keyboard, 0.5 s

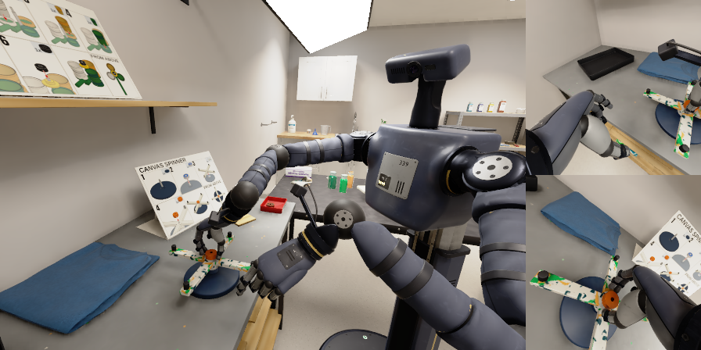R -141 420 620, -1 100 0, -89 -1 46, 39, tips 15 20 124, 23 74 125, 7 74 126, -10 40 66, -21 39 59. L 3 360 433, -30 87 40, 80 0 59, 55, tips 15 1 125, 15 -94 125, 6 -44 74, -10 -40 66, -22 -39 60. Camera 512, 1 28 96, 100 -2 0

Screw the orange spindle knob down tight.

R> d2 w1 q53
